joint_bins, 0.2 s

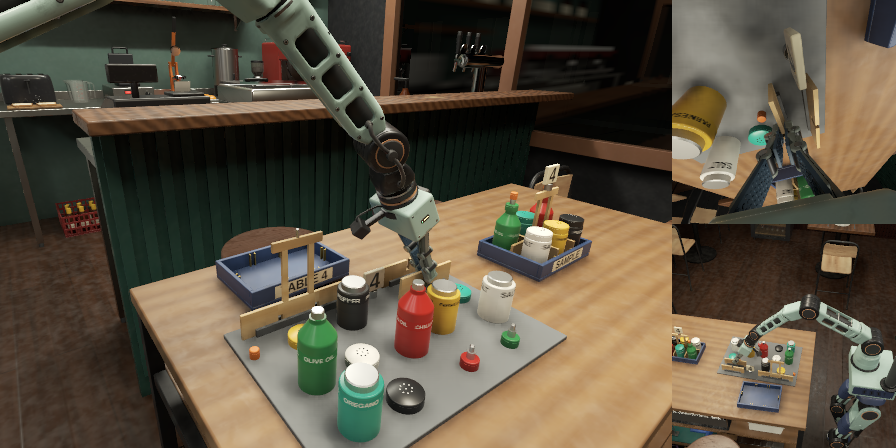R joints -3 56 -8 82 23 14 -19, 738 -29 52, 48 -1 -88, 4 100 1, 5. Torso joints 437. Base. Camera 181 -465 416, 57 73 -37, 79 -61 2

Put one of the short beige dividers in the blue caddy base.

124 121 123 130 128 134 132 0 128 128 128 128
